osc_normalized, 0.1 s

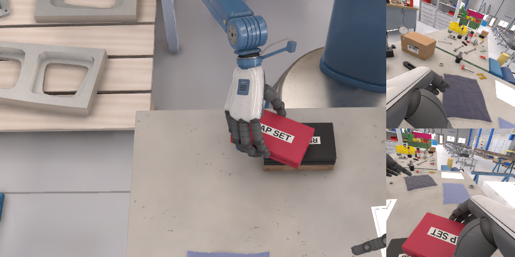R 572 -109 144, 1 45 -89, 100 -2 0, 108, tips 20 1 177, 29 131 178, 5 131 178, -18 131 172, -39 137 151. L 842 265 167, 61 -45 -66, -47 -87 16, 136, tips 21 15 175, 30 -148 177, 6 -149 178, -18 -150 173, -40 -147 146. Camera 1382 126 1629, -43 -25 -87, -42 91 -5

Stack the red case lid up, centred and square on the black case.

[-0.035, 0.059, -0.004, 0.001, -0.003, 0.114, -0.37, 0.000, 0.000, 0.000, 0.000, 0.000, 0.000, 0.000, 0.000, 0.000, 0.000, 0.000, 0.000, -0.004, 0.018, -0.006, 0.000, 0.000, 0.000, 0.000, 0.000, 0.000, -1.00, 0.000, 0.000, 0.000, 0.000, 0.000, 0.000, 0.000, 0.000, 0.000, 0.000, 0.000, 0.000, 0.000, 0.000, 0.000]
